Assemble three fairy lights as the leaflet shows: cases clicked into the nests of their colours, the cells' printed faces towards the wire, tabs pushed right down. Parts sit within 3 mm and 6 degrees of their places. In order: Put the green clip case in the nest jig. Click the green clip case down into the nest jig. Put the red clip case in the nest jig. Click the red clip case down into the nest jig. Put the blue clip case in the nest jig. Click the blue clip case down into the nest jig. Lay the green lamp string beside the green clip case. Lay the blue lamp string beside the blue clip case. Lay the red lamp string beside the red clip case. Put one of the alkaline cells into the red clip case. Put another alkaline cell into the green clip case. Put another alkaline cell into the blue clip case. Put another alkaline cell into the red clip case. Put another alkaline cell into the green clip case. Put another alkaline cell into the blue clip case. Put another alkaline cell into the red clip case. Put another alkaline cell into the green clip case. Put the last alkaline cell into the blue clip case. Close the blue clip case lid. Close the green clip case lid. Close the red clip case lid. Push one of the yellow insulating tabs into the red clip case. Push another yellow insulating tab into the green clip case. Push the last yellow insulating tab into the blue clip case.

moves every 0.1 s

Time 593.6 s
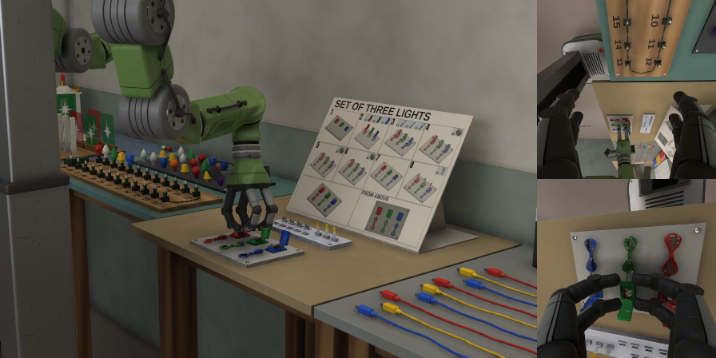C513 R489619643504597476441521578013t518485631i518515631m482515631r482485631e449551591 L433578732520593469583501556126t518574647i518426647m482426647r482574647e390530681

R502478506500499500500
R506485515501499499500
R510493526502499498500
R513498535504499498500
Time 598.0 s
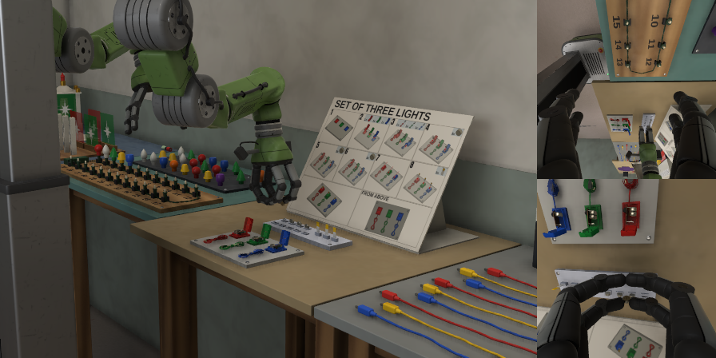C513 R503613670510599486440517578000t518493630i518506630m482511632r482489632e460549611 L433578732521593469583501556126t518574647i518426647m482426647r482574647e390530681

R494500448495501503500
R494499445495501503500
R494499445495501504500
R495499450495501504500
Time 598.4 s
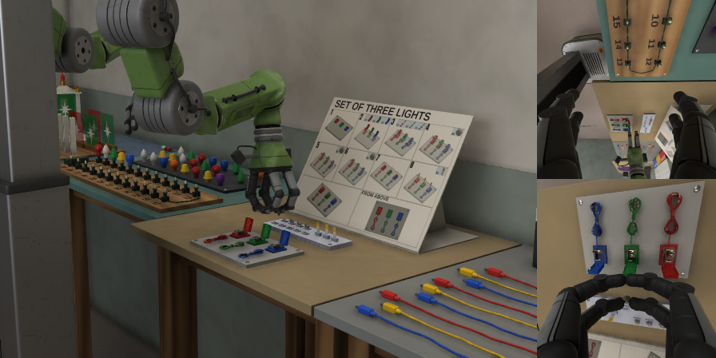C513 R500613648505598480441519578000t518493630i518506630m482511632r482489632e453550597 L433578732521593469583501556126t518574647i518426647m482426647r482574647e390530681

R495500456495501503500
R496501465496501502500
R497504473496501501500
R498511483497501501500
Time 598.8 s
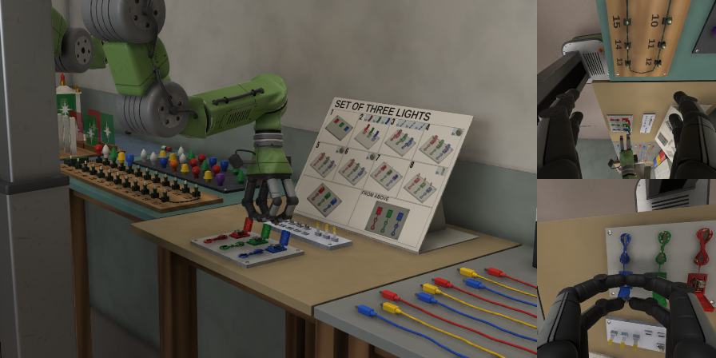C513 R499613633501597475441521578000t518493630i518506630m482511632r482489632e448549590 L433578732520593469583501556126t518574647i518426647m482426647r482574647e390530681

R499518491
R500517497
R499513499
hold
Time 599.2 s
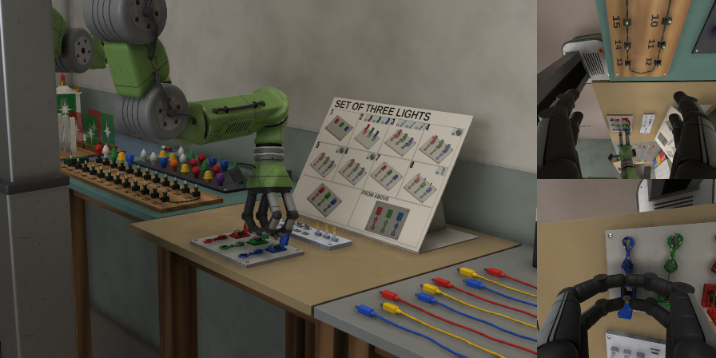C513 R498620631500596473441522578000t518493630i518506630m482511632r482489632e448551590 L433578732520593469583501556126t518574647i518426647m482426647r482574647e390530681

R499502499
hold
hold
R500503499
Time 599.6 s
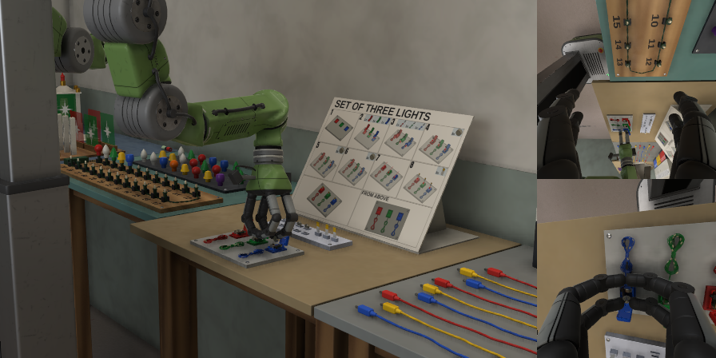C513 R498620631501596474441522578000t518493630i518506630m482511632r482489632e448551590 L433578732520593469583501556126t518574647i518426647m482426647r482574647e390530681

R500506499
R499507498
R498506498
R499504498
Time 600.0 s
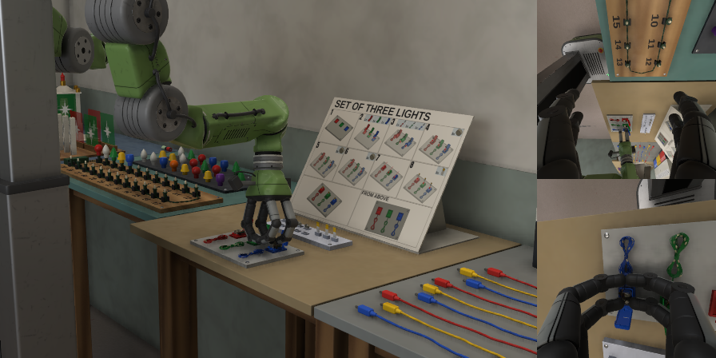C513 R498623631500596473441522578000t518493630i518506630m482511631r482489631e448551590 L433578732520593469583501556126t518574647i518426647m482426647r482574647e390530681

R499502499
hold
hold
hold
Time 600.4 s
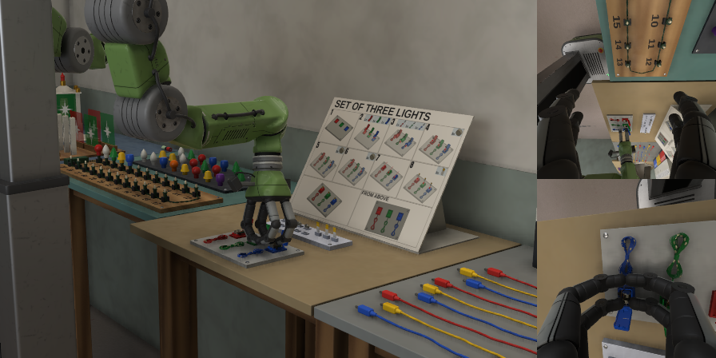C513 R498623631501596474441522578000t518493630i518506630m482510631r482489631e447551590 L433578732520593469583501556126t518574647i518426647m482426647r482574647e390530681

hold
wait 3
R499499499
hold
R500500499
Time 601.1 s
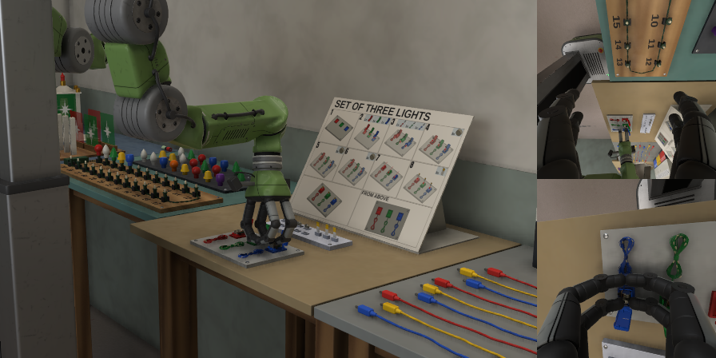C513 R498623631501596474441522578000t518493630i518506630m482511631r482489631e447551590 L433578732520593469583501556126t518574647i518426647m482426647r482574647e390530681

hold
hold
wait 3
Rt500499500i500501500m500498498r500503498
Rt500495501i500505501m500501499r500499499
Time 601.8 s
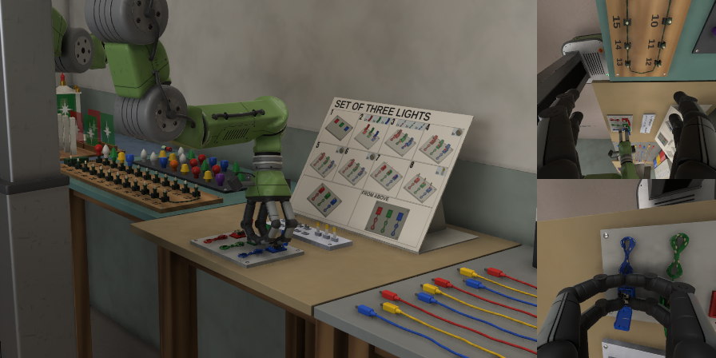C513 R498623631501596474441522578000t518492630i518507630m482511631r482489631e447551590 L433578732520593469583501556126t518574647i518426647m482426647r482574647e390530681

Rt500493500i500508500m500504499r500497499
Ri500507501m500504500r500496500
Rt500497500r500497500
Ri500502500
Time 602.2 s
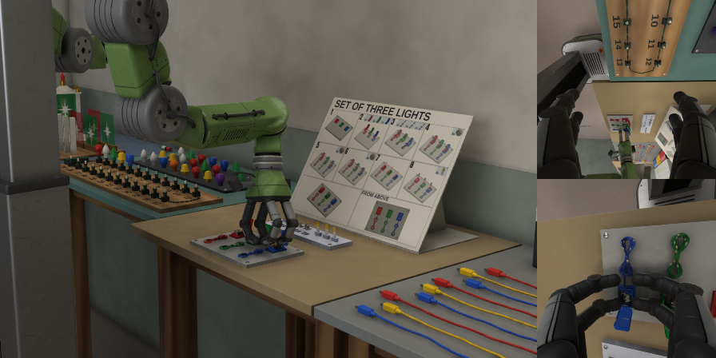C513 R498623631500596473441522578013t518486630i518514631m482514631r482485631e447551590 L433578732520593469583501556126t518574647i518426647m482426647r482574647e390530681

hold
R499498499
R499493499
R500488499
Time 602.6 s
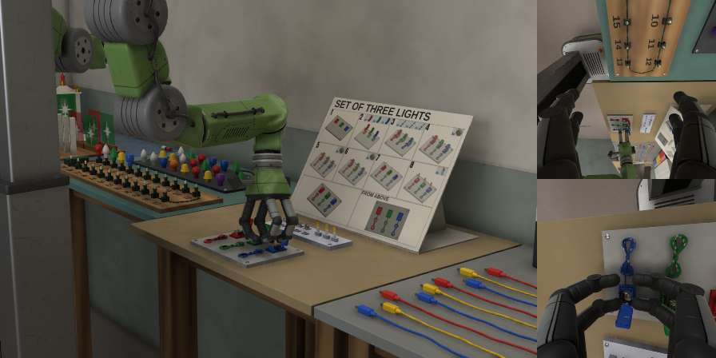C513 R498622631501596474441522578014t518485631i518515630m482515631r482485630e447551590 L433578732520593469583501556126t518574647i518426647m482426647r482574647e390530681

R500481500
R500478502
R501481510501500500500
R503489518501500499500
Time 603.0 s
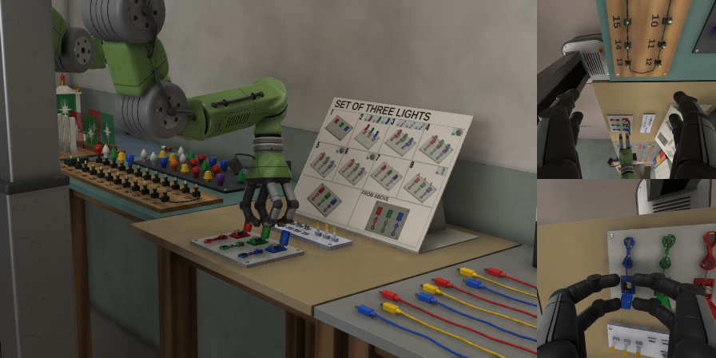C513 R498614633501597475441521578014t518485631i518515630m482515631r482485630e448550590 L433578732520593469583501556126t518574647i518426647m482426647r482574647e390530681

R506495527502499499500
R508498535503499499500
R509500543503499499500
R510500548504500498500
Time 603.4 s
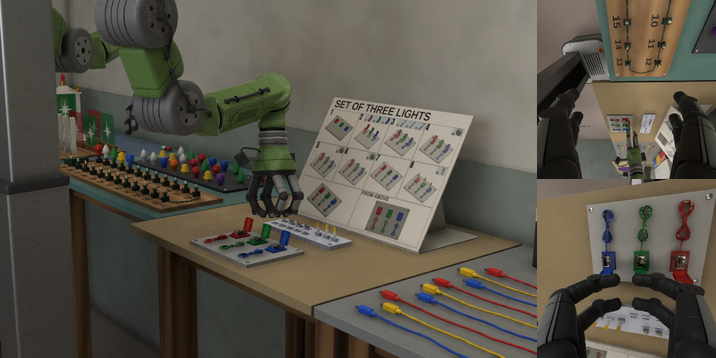C513 R502614649503597477441520578014t518485631i518515630m482515631r482485630e454550599 L433578732520593469583501556126t518574647i518426647m482426647r482574647e390530681

R510500551504500498500
R510499550504499498500
R509499545504499498500
R508500538504499498500
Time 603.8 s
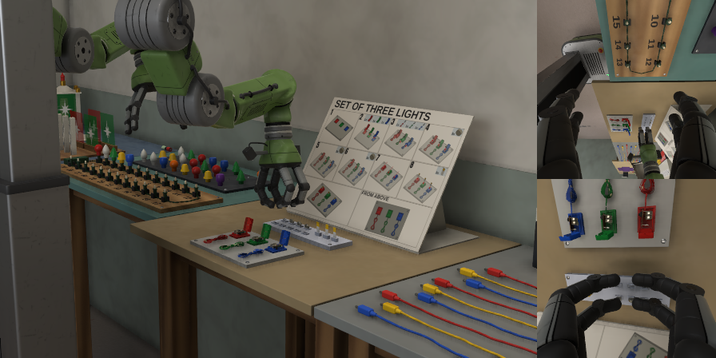C513 R506614669506598482441518578014t518485631i518515630m482515631r482485630e462548613 L433578732520593469583501556126t518574647i518426647m482426647r482574647e390530681

R506506529504500498500
R504512521503500499500
R502519511
R501522503
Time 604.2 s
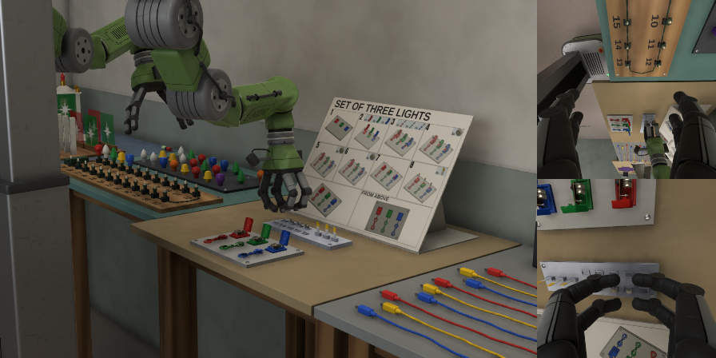C513 R508620677507598484441517579014t518485631i518515630m482515631r482485630e466547620 L433578732520593469583501556126t518574647i518426647m482426647r482574647e390530681

R500519499
R500513499
R499506499
hold
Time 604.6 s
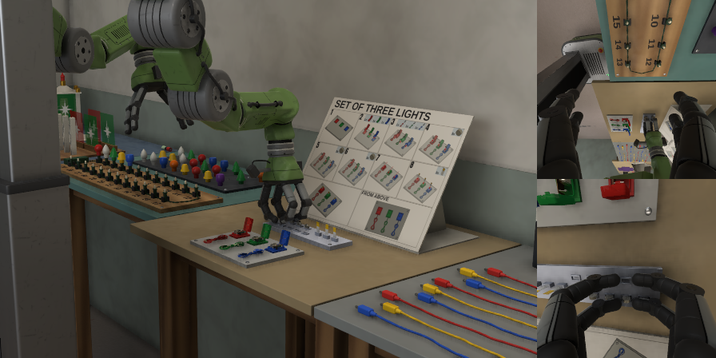C513 R508625677507599484441517579014t518485631i518515630m482515631r482485630e466547621 L433578732520593469583501556126t518574647i518426647m482426647r482574647e390530681

hold
hold
Rt500506500i500495500m500495500r500505500
hold
Ri500495500m500495500r500505500
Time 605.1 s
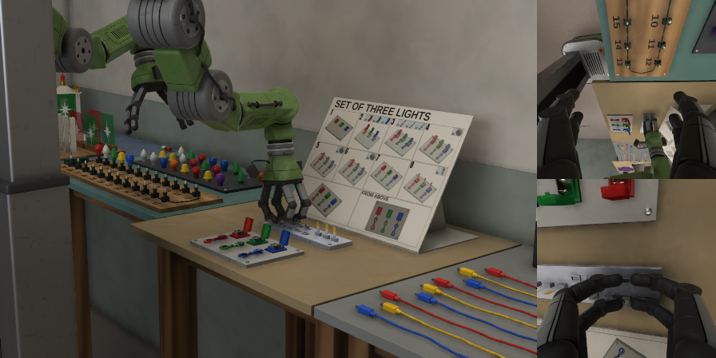C513 R508625677507599485441517579006t518490631i518512630m482511631r482488631e466547621 L433578732520593469583501556126t518574647i518426647m482426647r482574647e390530681

Rt500504500i500495500m500495500r500505500
Ri500495500m500499500r500500499
Rt500504500i500495500m500500499r500500499
Rt500499499i500499499m500497498r500503498
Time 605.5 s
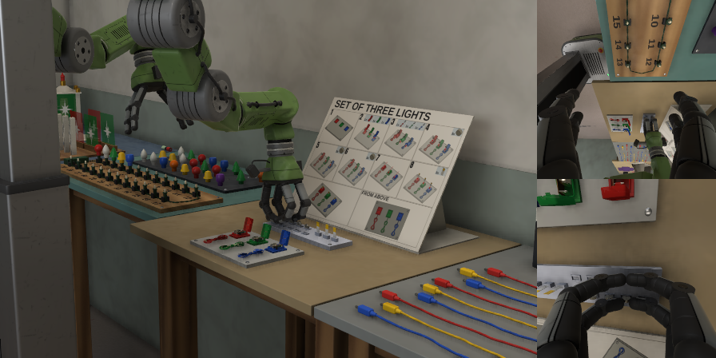C513 R508625677507599485441517579000t518493631i518507631m482510631r482488631e466547621 L433578732521593469583501556126t518574647i518426647m482426647r482574647e390530681

Rt500501498i500496497m500493497r500507497
R500499499t500500498i500498498m500495498r500505498
R500497499t500503498i500495497m500492496r500509496
R500494499t500501500i500499499m500495498r500505498
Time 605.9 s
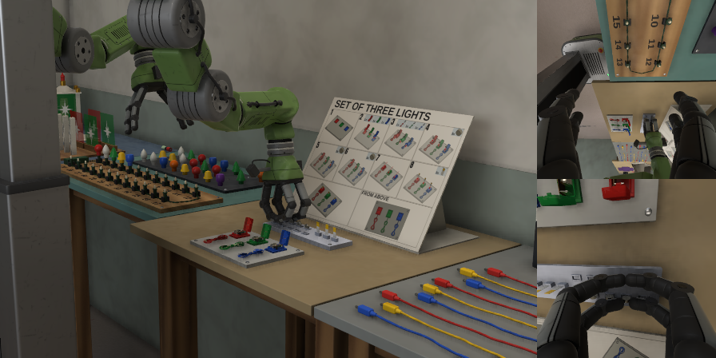C513 R508624677507599485441517579000t518493630i518506629m482510631r482489631e466547621 L433578732520593469583501556126t518574647i518426647m482426647r482574647e390530681

R500488499
R499482498
R497475498m500495497
R492476493
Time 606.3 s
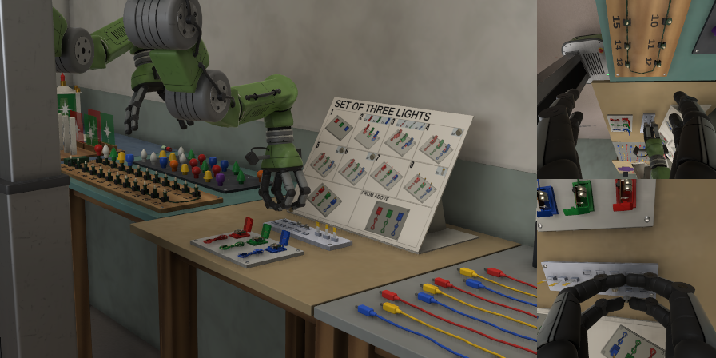C513 R507616677507599485441516579000t518493630i518506630m482510632r482489631e465547619 L433578732520593469583501556126t518574647i518426647m482426647r482574647e390530681

R484483487499500499500
R475492480
R467497474498500500500
R463500471497500500500
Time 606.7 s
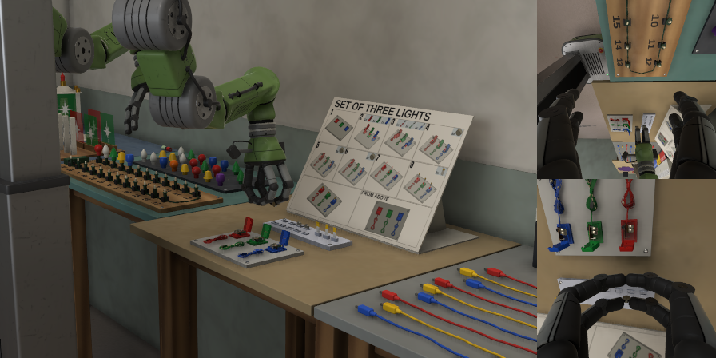C513 R496613668508598483441518578000t518493630i518506630m482510632r482489631e459549611 L433578732520593469583501556126t518574647i518426647m482426647r482574647e390530681

R461500470497500499500
R464501472
R471501477498500500500
R479507483
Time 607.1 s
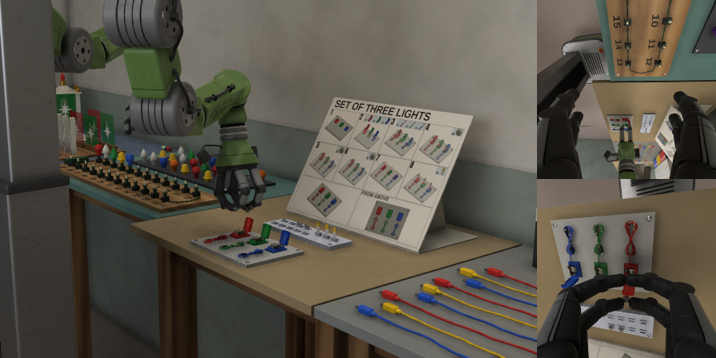C513 R483613658510598481441521578000t518493630i518506630m482510632r482489631e452551598 L433578732521593469583501556126t518574647i518426647m482426647r482574647e390530681

R488515490
R494519495
R498516499
R500511499
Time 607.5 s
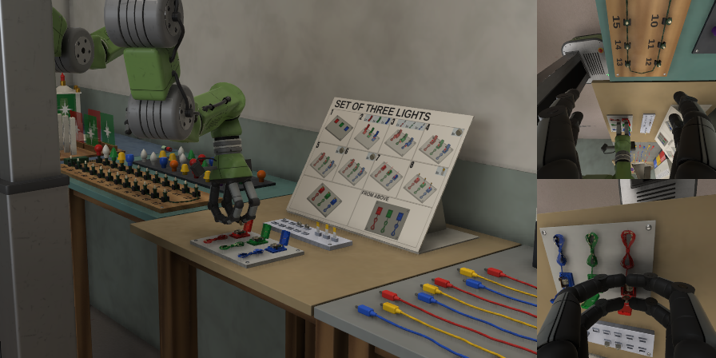C513 R481620657509598480441522578000t518493630i518506630m482510632r482489631e451552596 L433578732520593469583501556126t518574647i518426647m482426647r482574647e390530681

hold
hold
hold
hold
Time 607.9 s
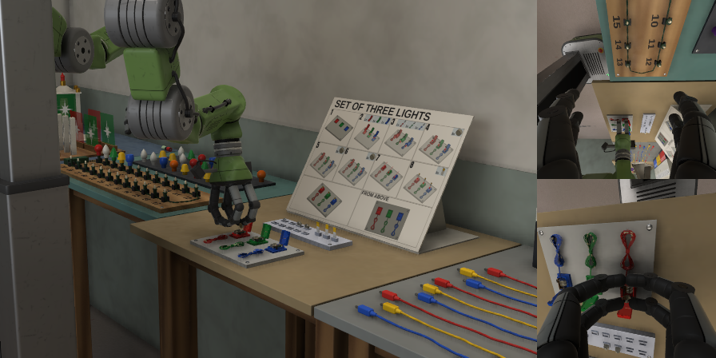C513 R481621656509598480441521578000t518493630i518506630m482510632r482489631e451552596 L433578732521593469583501556126t518574647i518426647m482426647r482574647e390530681

R499502500
R499504500
R499504499
R498502497
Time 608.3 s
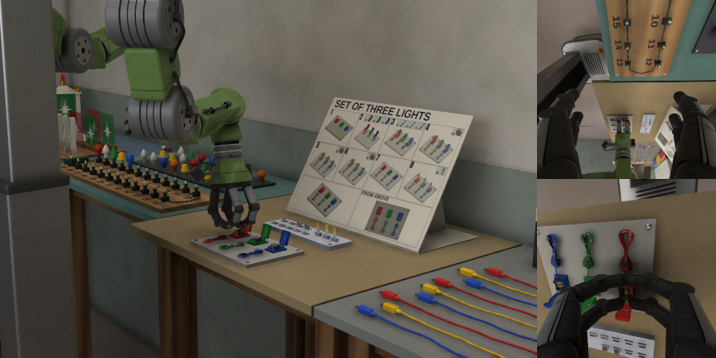C513 R480622656509598480441521578000t518493630i518506630m482510632r482489631e451552596 L433578732520593469583501556126t518574647i518426647m482426647r482574647e390530681

R498501497
R499501498
R500502499
R500503499
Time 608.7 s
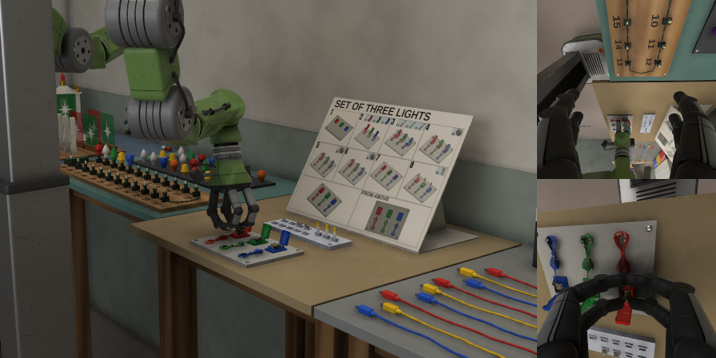C513 R480623656509598480441521578000t518493630i518506630m482510632r482489631e451552596 L433578732520593469583501556126t518574647i518426647m482426647r482574647e390530681

R500503500
R500503500
hold
hold
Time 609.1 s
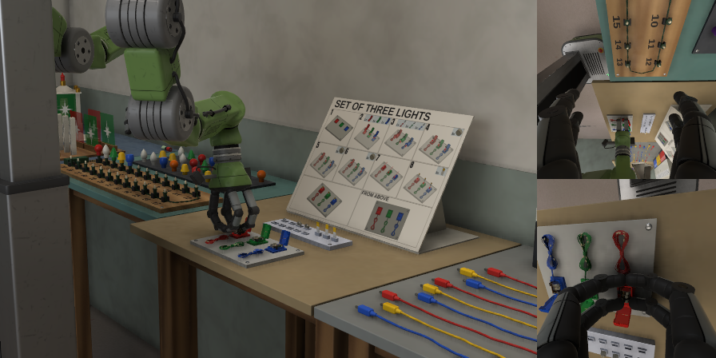C513 R480624656509598480441521578000t518493630i518506630m482510632r482489631e451552596 L433578732520593469583501556126t518574647i518426647m482426647r482574647e390530681

hold
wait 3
R499499498t500499500i500500499m500496498r500504498
Rt500494500i500506500m500502498r500498498
Rt500488502i500512501m500508499r500493499
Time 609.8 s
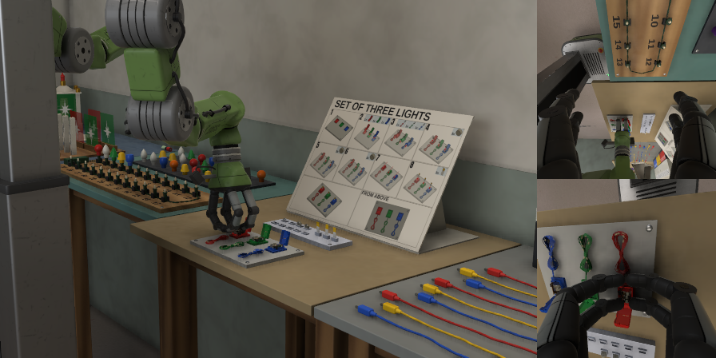C513 R480624656509598480441521578005t518489630i518509629m482511630r482488630e451552596 L433578732520593469583501556126t518574647i518426647m482426647r482574647e390530681

R500500500t500488501i500513501m500511500r500490500
Rr500492501
Rt500497499
hold
hold
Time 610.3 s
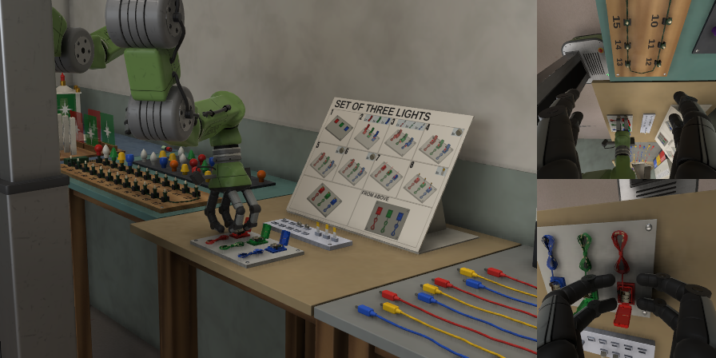C513 R480624656509598480441521578026t518479630i518521630m482521631r482479631e451552596 L433578732520593469583501556126t518574647i518426647m482426647r482574647e390530681

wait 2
R500497499
R499492498500501502500
R499491497502501506500
R498495495504501511500
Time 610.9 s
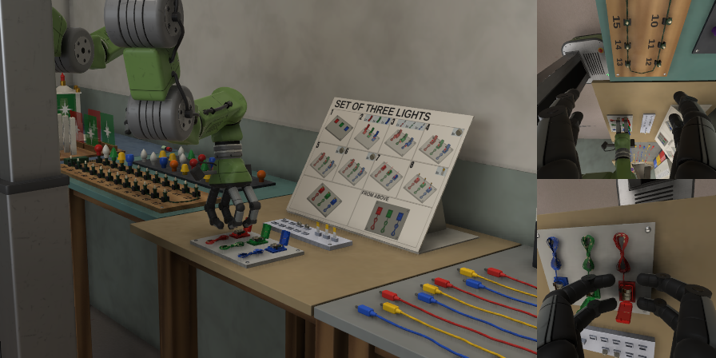C513 R480622656505598481441518578026t518479630i518521630m482521631r482479631e451552595 L433578732520593469583501556126t518574647i518426647m482426647r482574647e390530681

R498499494505501515500
R498501494505501516500
R498503496504501512500
R498506498502500506500
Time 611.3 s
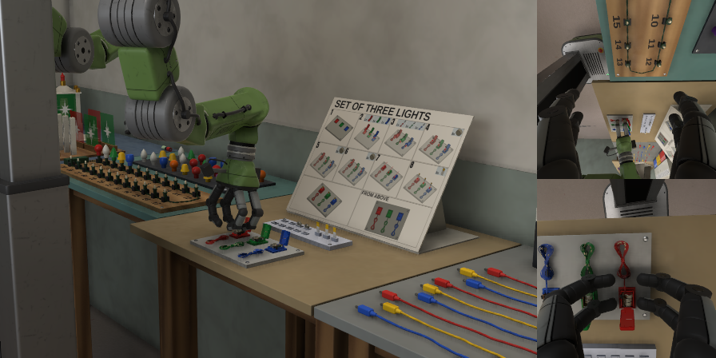C513 R479622654485598488440501580026t518479630i518521630m482521631r482479631e451552595 L433578732520593469583501556126t518574647i518426647m482426647r482574647e390530681

R498507500500500502500
R498504501
R498501501
R498499501
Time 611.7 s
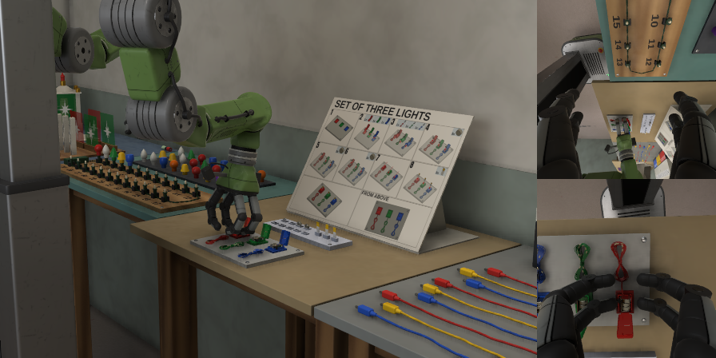C513 R478624655483598488440500580026t518479630i518521630m482521631r482479631e452552595 L433578732520593469583501556126t518574647i518426647m482426647r482574647e390530681

R498499501
hold
R500498499
R502497497
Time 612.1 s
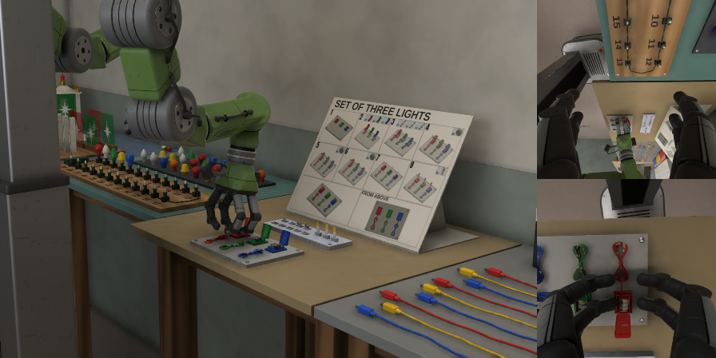C513 R477624655483598488440500580026t518479630i518521630m482521631r482479631e452552595 L433578732520593469583501556126t518574647i518426647m482426647r482574647e390530681

R503495496
R502492496
R500492497
hold
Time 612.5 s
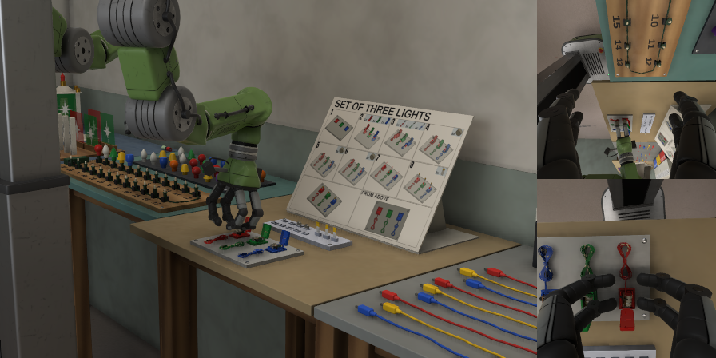C513 R478621654483598488440500580026t518479630i518521630m482521631r482479631e451552595 L433578732520593469583501556126t518574647i518426647m482426647r482574647e390530681

hold
hold
R500494499t500506500i500495500m500494500r500505500
R500488500
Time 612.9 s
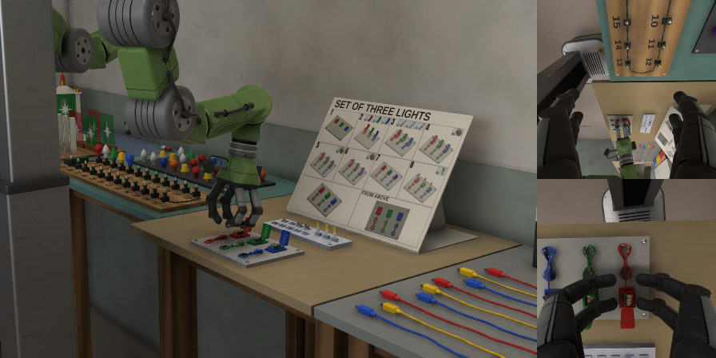C513 R478619654484598488440500580020t518482631i518518630m482519631r482481631e451552595 L433578732520593469583501556126t518574647i518426647m482426647r482574647e390530681

R502482501i500495500r500505500
R506481503500500499500t500500499i500498499m500498498r500502499
R513486506500500497500t500502498i500495497m500495496r500505497
R520494510499499495500t500498500i500500501m500499500r500501500
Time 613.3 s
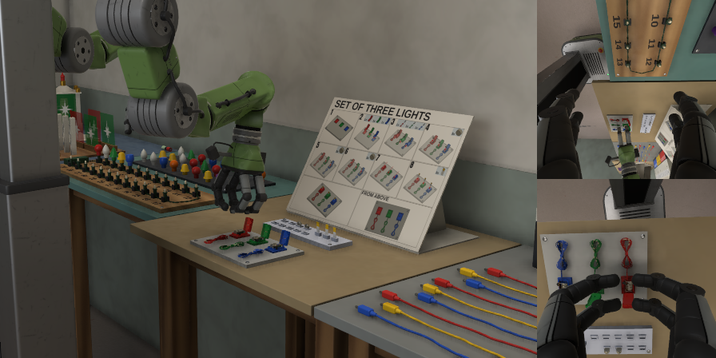C513 R483613656487598487440502580013t518485629i518513629m482513629r482486629e453551598 L433578732521593469583501556126t518574647i518426647m482426647r482574647e390530681

R528499515499499494500t500501500i500497499m500497499r500504499
R535500519499500493500t500500502i500501502m500501502r500499502
R540500522499500491500t500502500i500497500m500498500r500502500
R541500522499499491500t500500501i500502501m500502501r500498501
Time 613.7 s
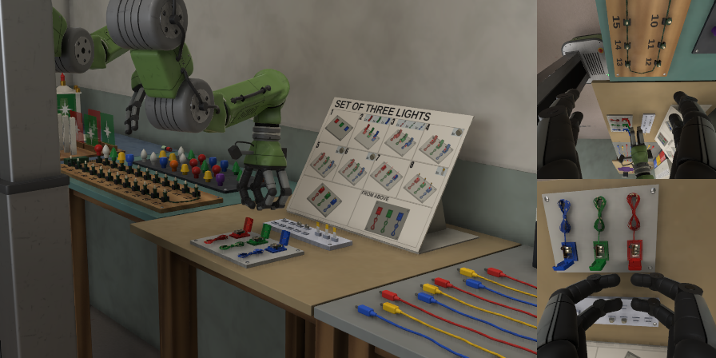C513 R498613664497599486440510579011t518485630i518513630m482513630r482487630e458550606 L433578732520593469583501556126t518574647i518426647m482426647r482574647e390530681

R538500520500499491500
R532501517500500492500
R524506513500500494500i500501500
R517513509500499496500
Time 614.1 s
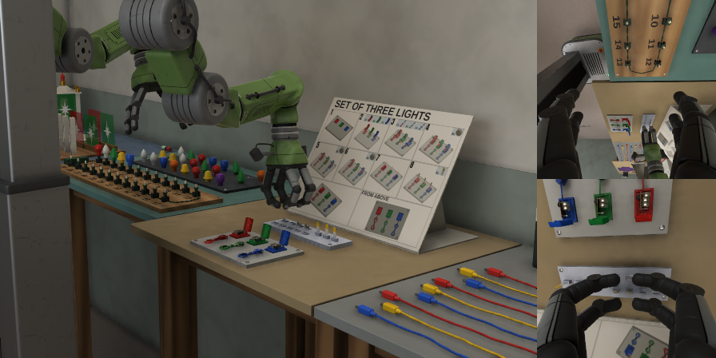C513 R510615671505599485441516579014t518485631i518515631m482515630r482485631e465548615 L433578732520593469583501556126t518574647i518426647m482426647r482574647e390530681

R509520504
R504522501
R500518499
R499512499
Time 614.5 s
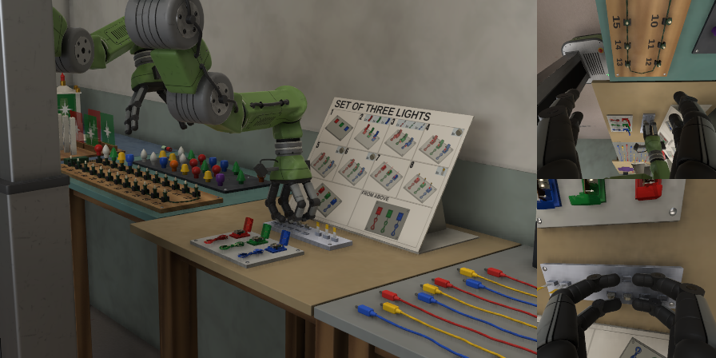C513 R512624672507599484440516578014t518485631i518515630m482515630r482485631e466548618 L433578732520593469583501556126t518574647i518426647m482426647r482574647e390530681

R499506499
hold
hold
hold
Rt500506499i500495500m500496500r500505500
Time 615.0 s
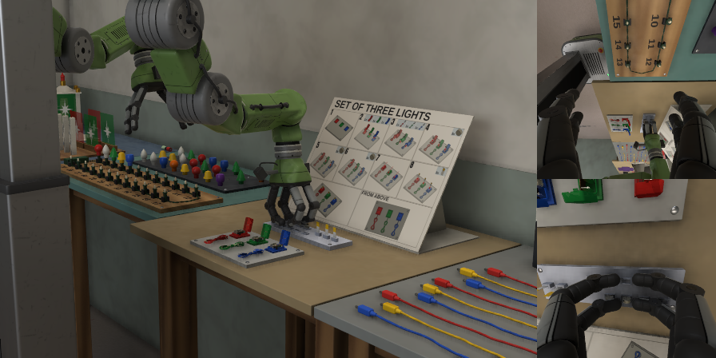C513 R512625672507599485440516579014t518485631i518515630m482515630r482485631e466548618 L433578732520593469583501556126t518574647i518426647m482426647r482574647e390530681

hold
Rt500505500i500495500m500495500r500505500
Rt500503500i500495500m500495500r500505500
Rt500503500i500495500m500500501r500501500
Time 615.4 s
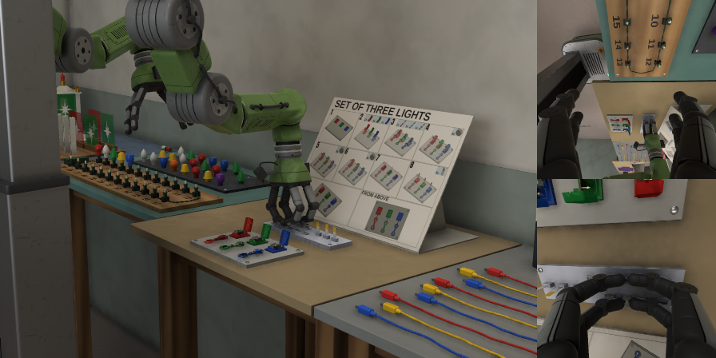C513 R512624672507599485440516579001t518492630i518508631m482511631r482489632e466548618 L433578732520593469583501556126t518574647i518426647m482426647r482574647e390530681

Rt500503500i500495500m500501500r500500499
Rt500504500m500500499
Rt500500499i500498498m500495498r500505498
Ri500498497m500495498r500505498
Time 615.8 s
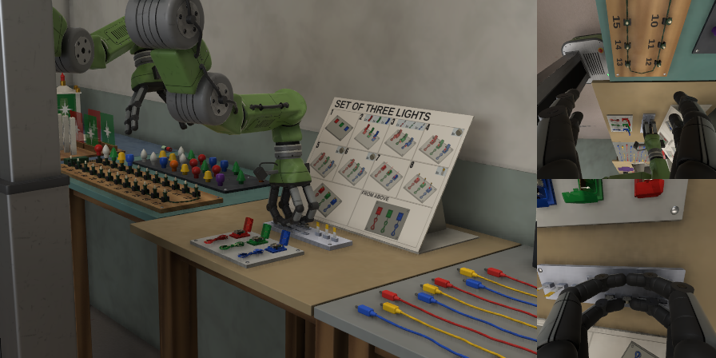C513 R512625672507599485440516579000t518493631i518506631m482511631r482489631e466548618 L433578732520593469583501556126t518574647i518426647m482426647r482574647e390530681

hold
R500499499
R500497499
R500493499
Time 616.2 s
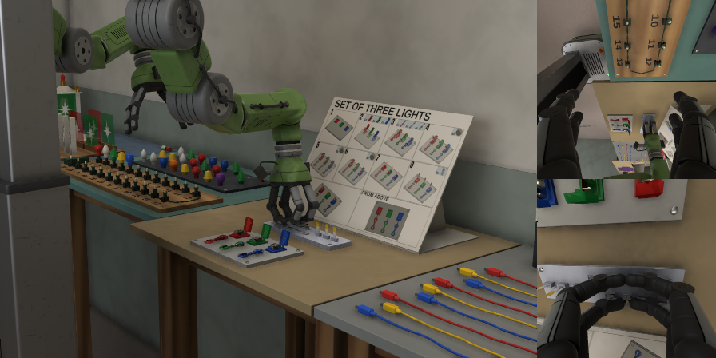C513 R512624672507599485440516578000t518492630i518506630m482511631r482489631e466548618 L433578732520593469583501556126t518574647i518426647m482426647r482574647e390530681

R499488499
R499481499
R498475497
R494476492499500499500
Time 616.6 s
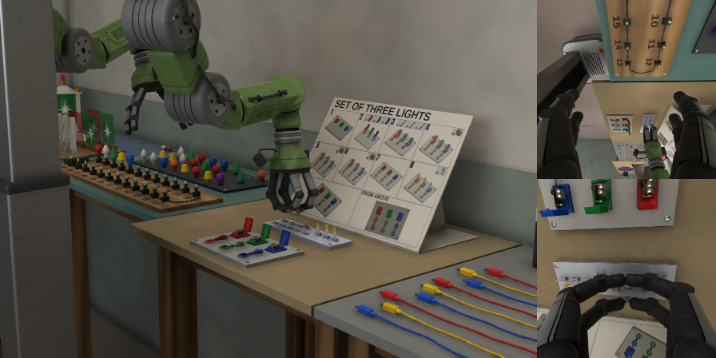C513 R512616671507599485440516579000t518492630i518506630m482511631r482489631e465548616 L433578732520593469583501556126t518574647i518426647m482426647r482574647e390530681

R487484483
R480493474498501499500
R474498466
R470499462498500500500
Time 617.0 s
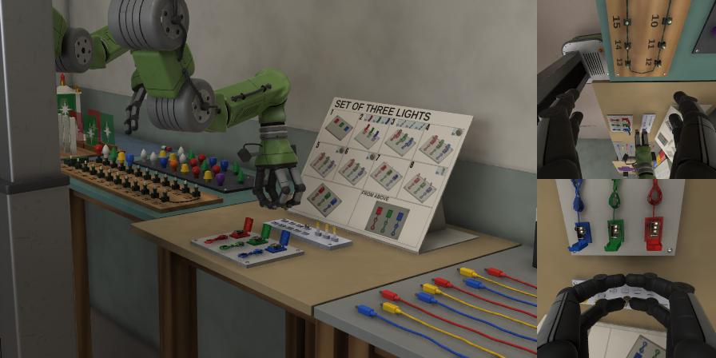C513 R503613660508598483441518579000t518492630i518506630m482511631r482489631e459550607 L433578732520593469583501556126t518574647i518426647m482426647r482574647e390530681

R468500460497500500500
R471501463
R476502469498500499500
R484506478
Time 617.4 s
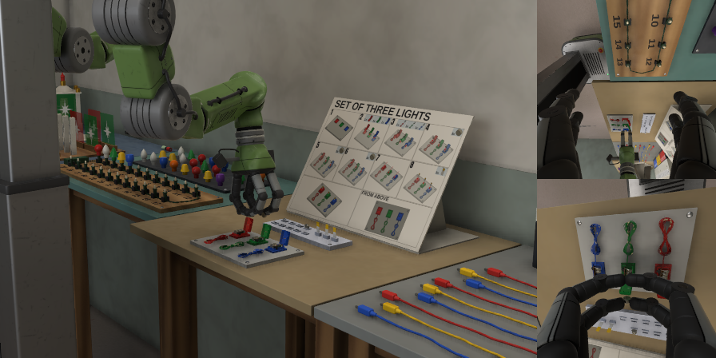C513 R492613646510598481441521578000t518492630i518506630m482511631r482489631e450551592 L433578732521593469583501556126t518574647i518426647m482426647r482574647e390530681

R490515487
R495519494
R498517498
R500511499
